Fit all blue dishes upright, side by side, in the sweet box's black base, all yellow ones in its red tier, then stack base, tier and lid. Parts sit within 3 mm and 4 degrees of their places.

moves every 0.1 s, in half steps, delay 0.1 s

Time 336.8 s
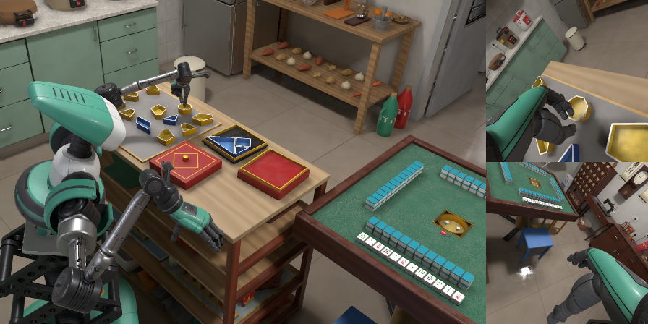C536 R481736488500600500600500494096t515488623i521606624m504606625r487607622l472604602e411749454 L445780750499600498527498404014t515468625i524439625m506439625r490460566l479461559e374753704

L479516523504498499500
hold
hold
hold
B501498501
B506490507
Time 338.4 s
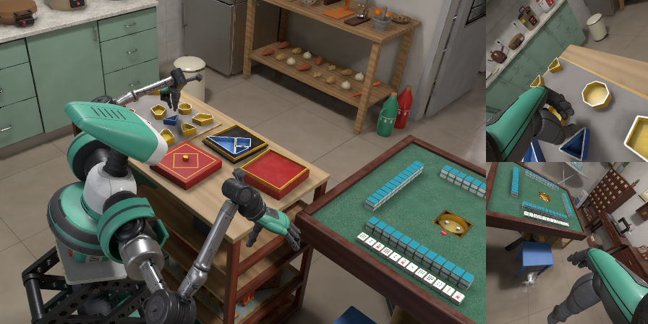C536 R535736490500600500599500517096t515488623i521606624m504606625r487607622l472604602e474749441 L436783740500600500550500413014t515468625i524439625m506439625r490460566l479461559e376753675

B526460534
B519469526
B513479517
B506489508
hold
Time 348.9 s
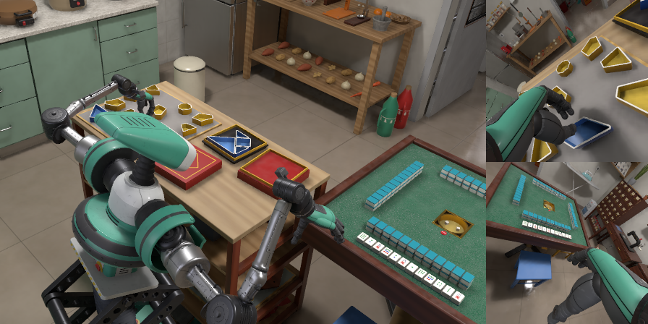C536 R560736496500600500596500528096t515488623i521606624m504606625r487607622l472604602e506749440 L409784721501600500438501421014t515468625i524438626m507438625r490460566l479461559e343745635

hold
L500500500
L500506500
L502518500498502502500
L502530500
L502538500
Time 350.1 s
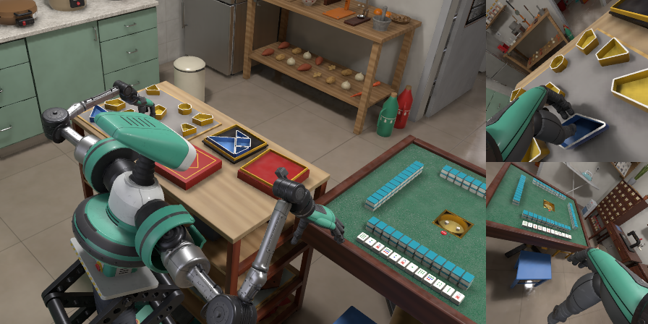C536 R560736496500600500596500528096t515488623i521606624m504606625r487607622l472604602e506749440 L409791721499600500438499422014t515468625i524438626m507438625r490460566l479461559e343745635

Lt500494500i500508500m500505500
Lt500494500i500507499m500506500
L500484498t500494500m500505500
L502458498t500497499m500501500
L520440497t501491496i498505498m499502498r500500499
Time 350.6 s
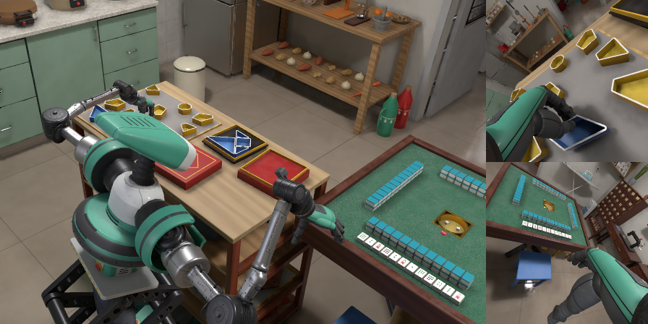C536 R560736496500600500596500528096t515488623i521606624m504606625r487607622l472604602e506749440 L409790721499600500438499422000t515462626i524447626m507446626r490460566l479461559e343745635

L552438496t501485494i498507497m499505496r500500497l500500498
L583452495500502500500t502481493i498508497m499508496l501500497
L605472494500504500500r500500497
L615488492r500500497l501499497
L617494492500502500500t502484494i497508497
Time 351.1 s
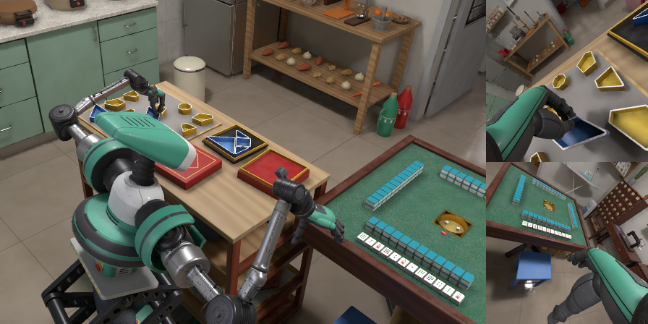C536 R560736496500600500596500528096t515488623i521606624m504606625r487607622l472604602e506749440 L424778720499600500437500423000t515460625i525448626m506446625r490460563l479461557e350746643

L617494492500504500500r500500497l500500498
L617496492r500500497l500500498
L617496490500504500500
L617496492r500499497l500499498e589518541
L617494492
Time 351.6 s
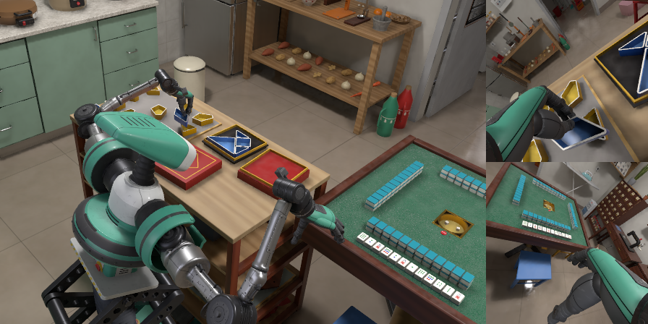C536 R560736496500600500596500528096t515488623i521606624m504606625r487607622l472604602e506749440 L454777718499600499434499425000t515460625i524448626m506446625r490460559l479460553e370752657

L617494492502502500500
L615498490500504500500r500499499l500499499
L615496490500504500500
L615496490502504500500
L617496492i498509496r499499499
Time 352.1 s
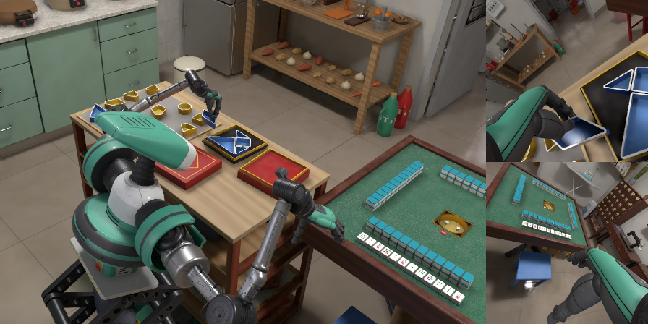C536 R560736496500600500596500528096t515488623i521606624m504606625r487607622l472604602e506749440 L485776716499600499433498426000t515460625i524448626m506446625r490458557l478459551e396755664

L613498492502502500500
L609500491502504500500e604480480
L595506493
L577514495
L549520497
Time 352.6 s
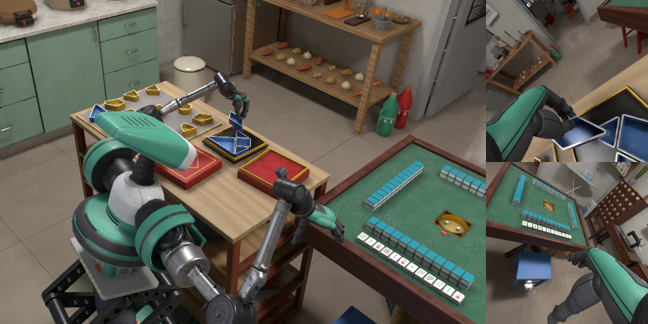C536 R561736496500600500596500528096t515488623i521606624m504606625r487607622l472604602e506749440 L513776714499600499430498428000t515460625i524448625m506446625r490458556l478459551e424751660

L521512501
hold
Lt503483494r500499500
hold
L500502502500496502500
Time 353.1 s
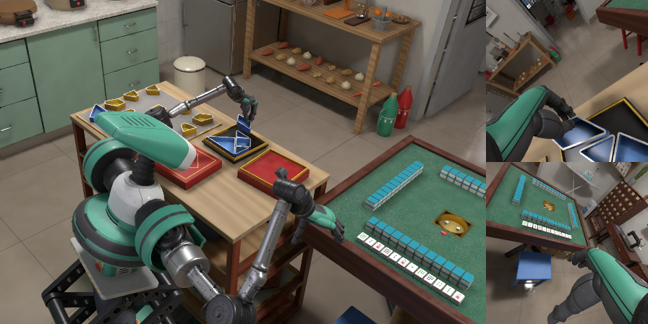C536 R560736496500600500596500528096t515488623i521606624m504606625r487607622l472604602e506749440 L520779714499600500430499428000t515460625i524448625m506446625r490457556l478459551e430751658

L501506506501488506500
L502510508501486506500
L501512504
L500512502
L500516500
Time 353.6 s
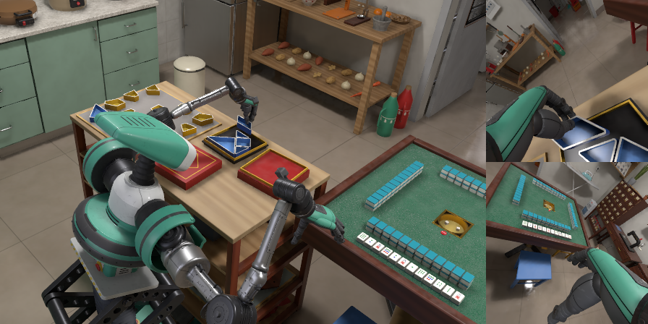C536 R561736496500600500596500528096t515488623i521606624m504606625r487607622l472604602e506749440 L520781715496600500436498423000t515460625i524448626m506446625r490457556l478459551e433751657

L498518498500498500500
L493516495
L491510496
L493510497
L498512498
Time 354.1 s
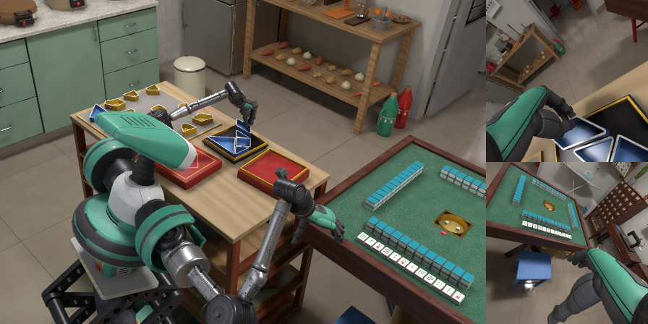C536 R561736496500600500596500528096t515488623i521606624m504606625r487607622l472604602e506749440 L519785715496600500436498423000t515460625i524448626m506446625r490457556l478459551e431753658

L500514500
L502514500
L504514499
L504510499
hold
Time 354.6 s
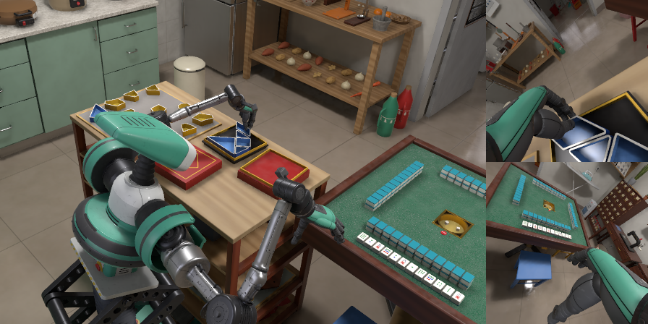C536 R560736496500600500596500528096t515488623i521606624m504606625r487607622l472604602e506749440 L519789714496600500436498423000t515460625i524448626m506446625r490457556l478459551e431755658

hold
L498500500
hold
Lt502491497i499504499m500504498
Lt500501500i500501500m500501500
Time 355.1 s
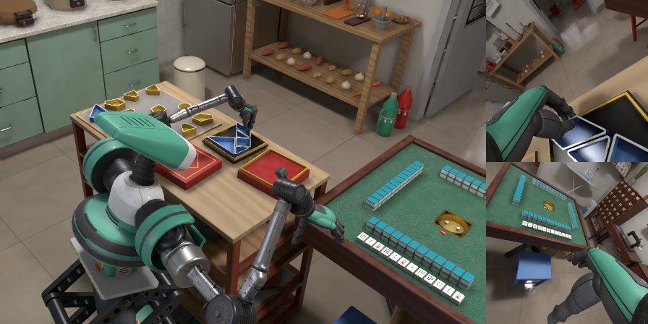C536 R560736496500600500596500528096t515488623i521606624m504606625r487607622l472604602e506749440 L519790714496600500436498423000t515460625i524448626m506446625r490457556l478459551e431756658

Li500499500m500499500
Lt500501500i500499500m500498500
Lt500501500i500497500m500497500
Lt500502500i500497500m500497500
Lt500507500i499492500m500494500r500502503l500501501
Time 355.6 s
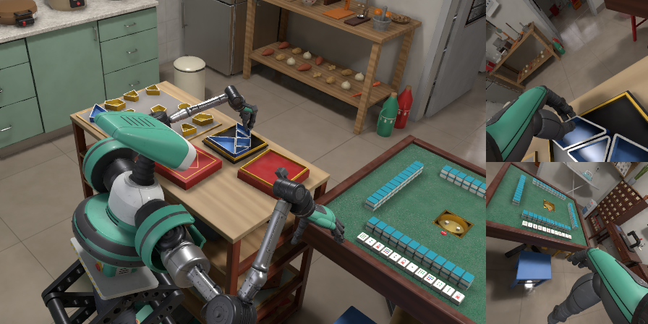C536 R560736496500600500596500528096t515488623i521606624m504606625r487607622l472604602e506749440 L519790714496600500436498423002t515462625i525446626m506444626r490457556l478459551e431755658

Lt500505500i499494500m500496500r500503504l501502505
Lr500502507l500501504
Ll500501503
Lr500500504l500500502
hold
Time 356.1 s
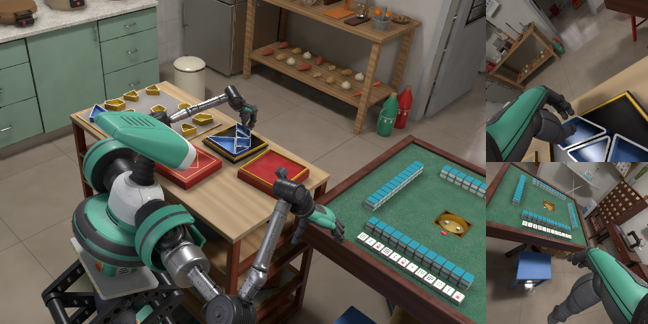C536 R560736496500600500596500528096t515488623i521606624m504606625r487607622l472604602e506749440 L519790714496600500436498423014t515468625i524439626m506439626r490460563l478460555e431755658

Lr500500502l501500502
Lr500500502
L496486501500502500500l500500502
L490462500l500500502
L466452504
L432462509
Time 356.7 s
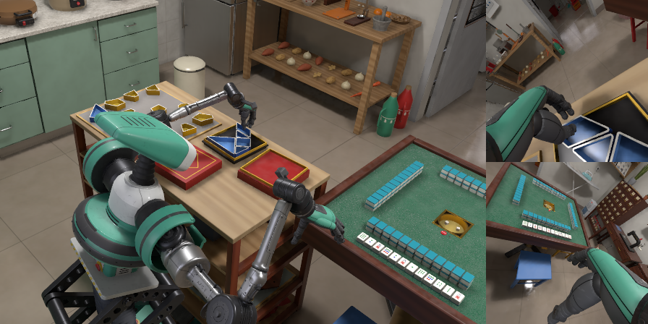C536 R561736496500600500596500528096t515488623i521606624m504606625r487607622l472604602e506749440 L518785715496600500436498423014t515468625i524439626m506439626r490460566l478461559e430754658

L403480516
L390490519500502498500e391506527
L386498520e387504518
L385500518
L385498516
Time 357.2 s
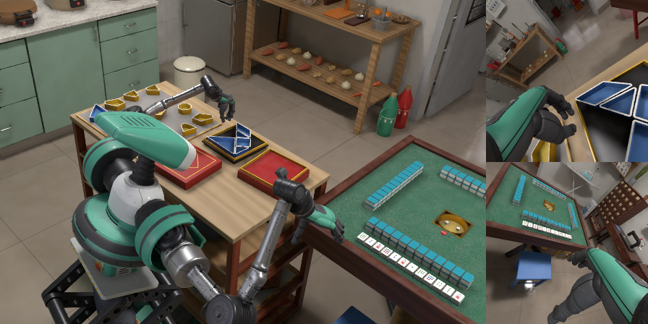C536 R560736496500600500596500528096t515488623i521606624m504606625r487607622l472604602e506749440 L492781719497600501435499424014t515468625i524439626m506439626r490460566l478461559e407755664

L383498519498502500500
L383500519
L383500519
L385500518500502500500
L385498518500502498500
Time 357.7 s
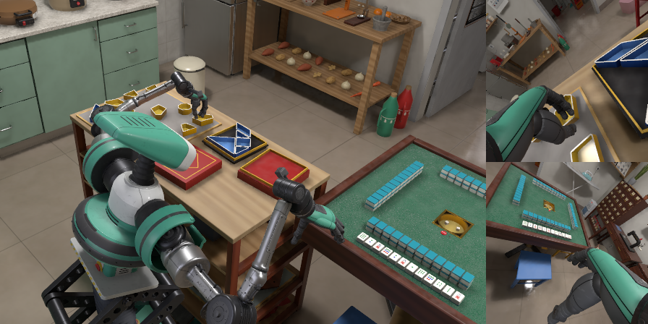C536 R560736496500600500596500528096t515488623i521606624m504606625r487607622l472604602e506749440 L463781723497600501434499425014t515468625i524439626m506439626r490460566l478461559e381755661

L385498518
L385498518
L385500518498502500500
L385500518
L385500518500502498500e448490463
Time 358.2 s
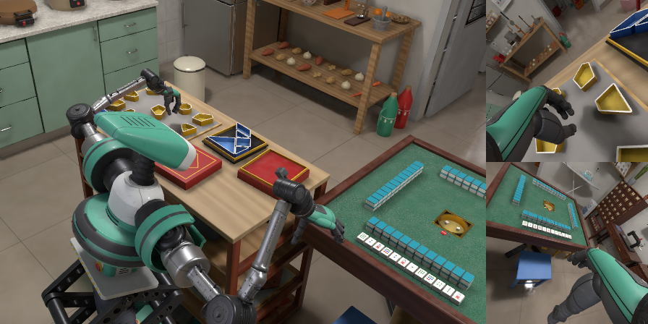C536 R560736496500600500596500528096t515488623i521606624m504606625r487607622l472604602e506749440 L433781728498600501433499426014t515468625i524439626m506439626r490460566l478461559e361749652

L385500518e455494463
L385498518
L385500516
L385500516500502500500
L385498518
